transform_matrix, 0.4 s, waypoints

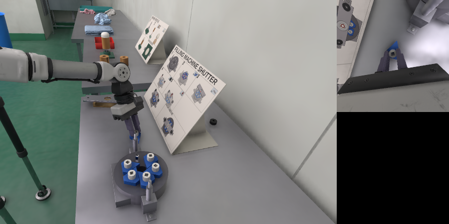R 748 -258 31, 22 -25 -94, -74 -68 1, 19. Base. Camera 696 -819 503, 25 79 -56, 97 -24 8
matrix: 0.640 -0.736 0.220 0.748 -0.692 -0.677 -0.251 -0.258 0.333 0.008 -0.943 0.031; gripper: 0.019
base: 0.000 0.000 0.000

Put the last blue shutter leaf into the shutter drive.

matrix: 0.646 -0.730 0.222 0.745 -0.687 -0.683 -0.249 -0.260 0.333 0.008 -0.943 0.052; gripper: 0.000
